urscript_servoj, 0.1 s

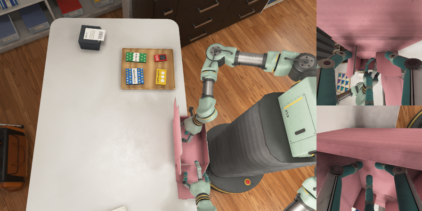R joints 70 27 -94 106 -152 81 93, 505 -34 884, 32 21 -92, -83 53 -17, 35, tips 0 -26 147, 21 12 146, -22 13 147. L joints 29 39 -30 92 -111 93 25, 466 153 907, -1 -81 -59, 87 28 -41, 86, tips 0 50 147, 45 -27 147, -44 -25 147. Torso joints 437. Base. Camera 746 258 2100, -9 -35 -93, -100 5 8
servoj([1.2289, 0.4640, -1.6338, 1.8566, -2.6445, 1.4220, 1.6266]) # right
rq_move(193) # right
set_thumb([0.000, -0.026, 0.147]) # right
set_index([0.021, 0.012, 0.146]) # right
set_middle([-0.022, 0.013, 0.147]) # right
servoj([0.5081, 0.6842, -0.5161, 1.6057, -1.9439, 1.6194, 0.4318]) # left
rq_move(101) # left
set_thumb([0.000, 0.050, 0.147]) # left
set_index([0.045, -0.027, 0.147]) # left
set_middle([-0.044, -0.025, 0.147]) # left
set_torso([0.437])
set_base([0.000, 0.000, 0.0000])

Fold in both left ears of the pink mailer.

servoj([1.2120, 0.4664, -1.6390, 1.8480, -2.6523, 1.4098, 1.6291]) # right
rq_move(154) # right
set_index([0.051, 0.025, 0.150]) # right
set_middle([-0.022, 0.013, 0.146]) # right
servoj([0.5913, 0.5953, -0.5681, 1.5345, -1.9930, 1.6104, 0.4677]) # left
rq_move(104) # left
set_index([0.043, -0.025, 0.146]) # left
set_base([0.000, 0.000, 0.0001])
